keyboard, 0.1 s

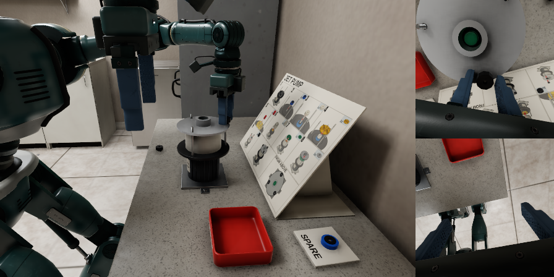R -91 100 345, 0 100 1, 7 1 -100, 110. L 50 221 653, 1 100 0, 43 0 90, 34. Base. Camera 404, 0 40 92, 100 0 0

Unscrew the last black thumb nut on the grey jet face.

L> x32
